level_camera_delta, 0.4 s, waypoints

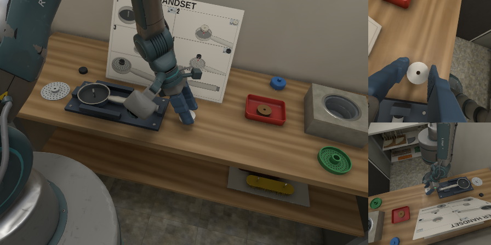R 66 591 548, 43 88 -18, -24 -8 -97, 46. Base. Camera 642, 7 74 67, 100 -9 0

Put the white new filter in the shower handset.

R440460520500500499492 B501499500
